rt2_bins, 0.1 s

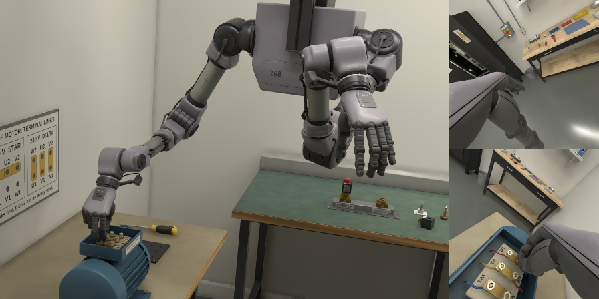R 415 -418 217, 0 1 -100, 98 21 0, 0, tips 14 44 123, 21 51 124, 5 54 124, -12 42 56, -28 40 51. L 565 263 599, 0 0 -100, -80 -61 0, 96, tips 15 12 123, 26 -105 124, 5 -106 125, -16 -106 122, -40 -102 103. Base. Camera 1638 436 883, -89 -37 -26, -40 91 7

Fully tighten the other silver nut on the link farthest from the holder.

0 128 128 128 128 129 111 255 129 130 127 127 127 127 128 128 127 128 128 128 128 128 128 128 128 128 128 128 128 0 128 128 128 128 128 128 128 128 128 128 128 128 128 128 128 128 128 128
